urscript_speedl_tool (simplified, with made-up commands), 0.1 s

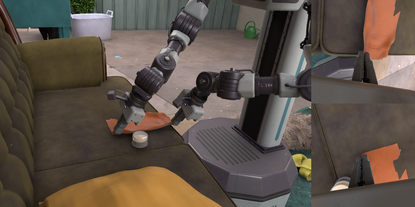R -103 499 770, -46 89 2, -34 -20 92, 3. L 99 500 854, -45 87 23, -29 -38 88, 3. Camera 926, 3 44 90, 100 -7 0

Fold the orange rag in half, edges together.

right: speedl(in_tool([0.002, -0.005, -0.015, 0.00, 0.00, 0.00]), a=5)
right: rq_move(233)
left: speedl(in_tool([0.000, -0.006, -0.013, 0.00, 0.00, 0.00]), a=5)
left: rq_move(233)
